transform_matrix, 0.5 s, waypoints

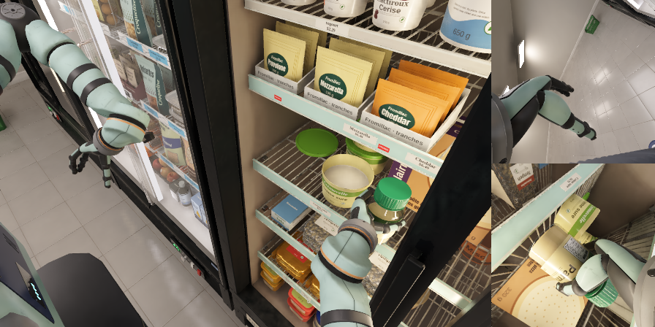R 618 -297 1151, 86 -47 -20, 48 88 1, 47, tips 13 10 103, 19 70 105, 4 68 105. L 241 261 1138, -42 0 -91, 32 -93 -15, 80, tips 13 7 104, 17 -86 105, 3 -85 105. Camera 162 -391 1660, 48 55 -69, 72 -69 -5
right matrix: -0.171 0.481 0.860 0.618 0.104 0.877 -0.469 -0.297 -0.980 0.009 -0.200 1.151; gripper: 0.047; thumb: 0.013 0.010 0.103; index: 0.019 0.070 0.105; middle: 0.004 0.068 0.105
left matrix: 0.847 0.325 -0.422 0.241 0.357 -0.934 -0.004 0.261 -0.395 -0.147 -0.907 1.138; gripper: 0.080; thumb: 0.013 0.007 0.104; index: 0.017 -0.086 0.105; middle: 0.003 -0.085 0.105

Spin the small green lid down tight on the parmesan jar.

right matrix: -0.170 0.586 0.792 0.661 0.119 0.811 -0.573 -0.324 -0.978 -0.003 -0.208 1.125; gripper: 0.032; thumb: 0.017 0.045 0.094; index: 0.017 0.047 0.101; middle: 0.004 0.055 0.102
left matrix: 0.847 0.324 -0.421 0.241 0.356 -0.934 -0.003 0.261 -0.395 -0.147 -0.907 1.138; index: 0.017 -0.086 0.106
